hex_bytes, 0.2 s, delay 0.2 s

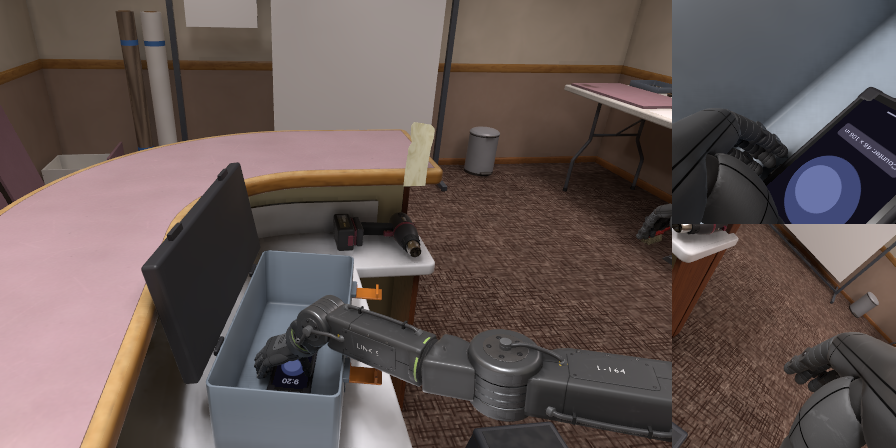R 653 444 820, 0 100 0, -13 0 99, 81, tips 13 -10 103, 18 89 104, 3 90 105, -11 90 102, -24 88 86. L -76 679 710, 11 98 18, 96 -6 -27, 70, tips 13 2 104, 18 -80 106, 3 -81 105, -10 -81 102, -23 -82 89. Camera 703, 1 45 89, 100 -3 0

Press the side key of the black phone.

8038058038008008010008008008008008008008008008008008008008008008008058027FA800800801217800800800800800800800800800800800800800800800
